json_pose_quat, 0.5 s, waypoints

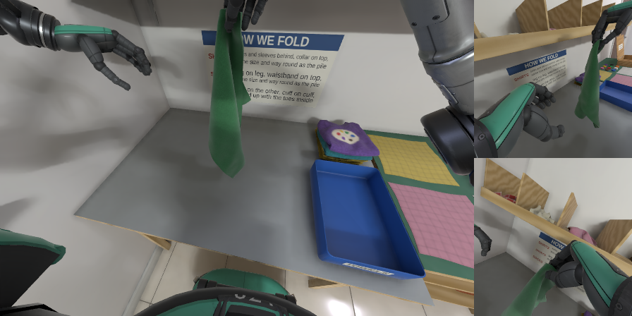R 492 81 486, 35 35 -87, 90 14 42, 0, tips 17 39 125, 21 54 127, 3 49 125, -13 47 122, -27 48 110. L 484 318 382, -7 -56 -82, -85 46 -24, 50, tips 15 -14 125, 21 -80 125, 4 -79 125, -12 -80 122, -28 -82 109. Base. Head 9 43. Camera 126 13 536, 65 11 -75, 15 -99 -2
{"right": {"position": [0.492, 0.081, 0.486], "rotation": [0.029, 0.603, 0.755, 0.256], "gripper": 0.000, "thumb": [0.017, 0.039, 0.125], "index": [0.021, 0.054, 0.127], "middle": [0.003, 0.049, 0.125], "ring": [-0.013, 0.047, 0.122], "little": [-0.027, 0.048, 0.110]}, "left": {"position": [0.484, 0.318, 0.382], "rotation": [0.174, 0.461, -0.837, 0.240], "gripper": 0.050, "thumb": [0.015, -0.014, 0.125], "index": [0.021, -0.080, 0.125], "middle": [0.004, -0.079, 0.125], "ring": [-0.012, -0.080, 0.122], "little": [-0.028, -0.082, 0.109]}, "base": [0.000, 0.000, 0.000], "head": [0.151, 0.751]}

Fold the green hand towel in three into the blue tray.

{"right": {"position": [0.493, 0.079, 0.492], "rotation": [0.047, 0.599, 0.759, 0.251], "thumb": [0.019, 0.073, 0.107], "index": [0.019, 0.031, 0.117], "middle": [0.005, 0.041, 0.120], "ring": [-0.013, 0.046, 0.122]}, "left": {"position": [0.482, 0.320, 0.376], "rotation": [0.200, 0.482, -0.817, 0.245], "gripper": 0.051, "thumb": [0.014, -0.013, 0.125], "ring": [-0.013, -0.079, 0.122]}, "head": [0.149, 0.750]}
